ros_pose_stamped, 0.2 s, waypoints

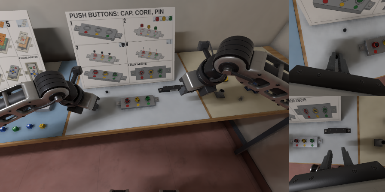R 434 -150 99, 39 14 -91, 34 -94 0, 30. L 425 199 19, 39 -11 -91, -28 -96 0, 10. Base. Head 0 50. Camera 117 0 445, 64 0 -77, 0 -100 0
right_pose: {position: {x: 0.4344, y: -0.1500, z: 0.0985}, orientation: {x: -0.963, y: -0.167, z: -0.208, w: 0.035}}
right_gripper: {position: 0.0298}
left_pose: {position: {x: 0.4255, y: 0.1988, z: 0.0191}, orientation: {x: 0.969, y: -0.139, z: 0.204, w: 0.030}}
left_gripper: {position: 0.0102}
base: {forward: 0.0000, left: 0.0000, turn_left: 0.000}
head: {pan: 0.000, tilt: 0.872}

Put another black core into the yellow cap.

right_pose: {position: {x: 0.4344, y: -0.1500, z: 0.0985}, orientation: {x: -0.963, y: -0.168, z: -0.207, w: 0.036}}
left_pose: {position: {x: 0.4255, y: 0.1978, z: 0.0302}, orientation: {x: 0.969, y: -0.139, z: 0.204, w: 0.029}}
left_gripper: {position: 0.0073}
